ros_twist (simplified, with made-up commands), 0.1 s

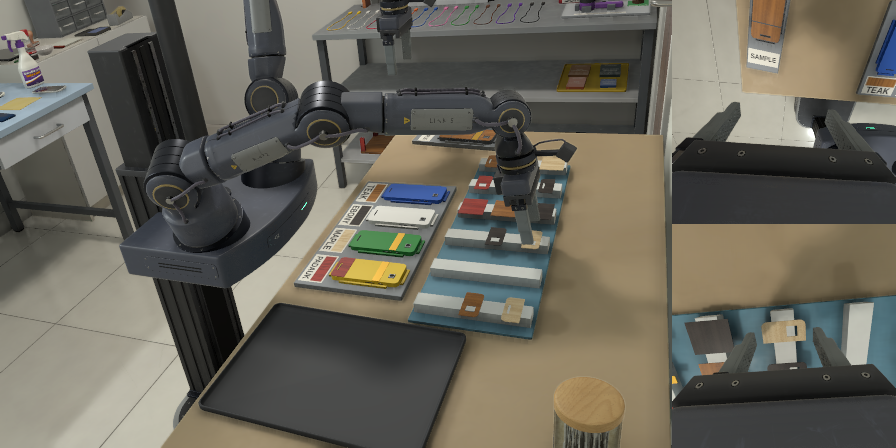R 710 -50 56, 17 0 -98, 1 -100 0, 73. L 332 385 228, 0 0 -100, 1 -100 0, 110. Base. Camera 866 -1118 712, -40 77 -50, 91 38 -14

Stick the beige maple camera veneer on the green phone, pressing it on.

right_twist: {linear: {x: 0.000, y: 0.000, z: 0.000}, angular: {x: 0.00, y: 0.00, z: 0.00}}
right_gripper: {position: 0.073}
left_twist: {linear: {x: 0.000, y: 0.000, z: 0.000}, angular: {x: 0.00, y: 0.00, z: 0.00}}
left_gripper: {position: 0.110}
cmd_vel: {linear: {x: 0.000, y: 0.000}, angular: {z: 0.00}}
